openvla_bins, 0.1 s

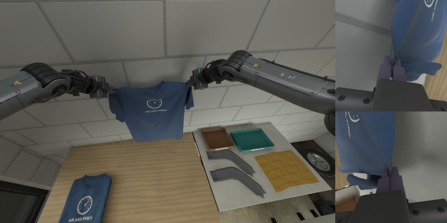R 116 -153 644, -43 4 90, -10 -99 0, 6. L -288 -111 605, 25 -3 97, 10 99 1, 6. Base. Head -8 48. Camera 1038, 0 -67 -74

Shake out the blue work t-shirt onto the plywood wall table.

129 139 132 128 128 128 0 129 139 132 128 128 128 19 128 128 128 128 128
